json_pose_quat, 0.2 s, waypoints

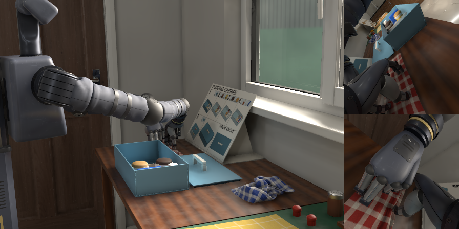R 636 77 15, 1 1 -100, 24 97 1, 60, tips 14 9 124, 24 84 125, 6 84 125, -10 40 66, -21 39 60. L 554 95 15, 4 -2 -100, 24 97 -1, 60, tips 14 -9 124, 23 -84 125, 6 -84 125, -10 -40 66, -21 -39 59. Base. Camera -296 -1490 508, 51 84 -19, 85 -52 -3
{"right": {"position": [0.636, 0.077, 0.015], "rotation": [0.003, 0.122, 0.993, 0.006], "gripper": 0.060, "thumb": [0.014, 0.009, 0.124], "index": [0.024, 0.084, 0.125], "middle": [0.006, 0.084, 0.125], "ring": [-0.010, 0.040, 0.066], "little": [-0.021, 0.039, 0.060]}, "left": {"position": [0.554, 0.095, 0.015], "rotation": [0.020, 0.122, 0.992, -0.009], "gripper": 0.060, "thumb": [0.014, -0.009, 0.124], "index": [0.023, -0.084, 0.125], "middle": [0.006, -0.084, 0.125], "ring": [-0.010, -0.040, 0.066], "little": [-0.021, -0.039, 0.059]}, "base": [0.000, 0.000, 0.000]}

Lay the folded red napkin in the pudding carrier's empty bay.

{"right": {"position": [0.637, 0.076, 0.010], "rotation": [0.001, 0.122, 0.993, 0.007], "gripper": 0.054, "thumb": [0.016, 0.014, 0.124], "index": [0.024, 0.080, 0.125], "middle": [0.006, 0.080, 0.125]}, "left": {"position": [0.555, 0.096, 0.010], "rotation": [0.018, 0.123, 0.992, -0.010], "gripper": 0.054, "thumb": [0.015, -0.015, 0.124], "index": [0.024, -0.080, 0.125], "middle": [0.006, -0.080, 0.125], "little": [-0.021, -0.039, 0.060]}}
